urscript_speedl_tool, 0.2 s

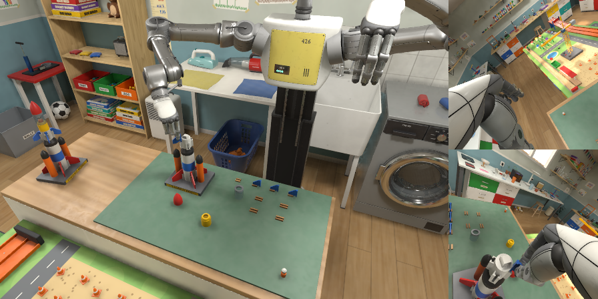R -188 586 885, 10 99 -4, 34 -7 -94, 0, tips 17 44 134, 18 59 135, 7 48 68, -11 47 60. L 310 234 626, 0 100 0, 39 0 92, 104, tips 9 10 133, 25 -112 135, 7 -113 135, -11 -113 131. Base. Camera 830, -1 59 81, 100 1 0

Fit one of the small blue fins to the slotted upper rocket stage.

speedl(in_tool([-0.002, 0.001, 0.017, 0.00, 0.00, 0.00]), a=5) # right
rq_move(255) # right
set_thumb([0.000, 0.000, 0.000]) # right
set_index([0.000, 0.000, 0.000]) # right
set_middle([0.000, 0.000, 0.000]) # right
set_ring([0.000, 0.000, 0.000]) # right
speedl(in_tool([0.000, -0.003, 0.001, 0.00, 0.00, 0.00]), a=5) # left
rq_move(0) # left
set_thumb([0.000, 0.000, 0.000]) # left
set_index([0.000, 0.000, 0.000]) # left
set_middle([0.000, 0.000, 0.000]) # left
set_ring([0.000, 0.000, 0.000]) # left
set_base([0.000, 0.000, 0.00])
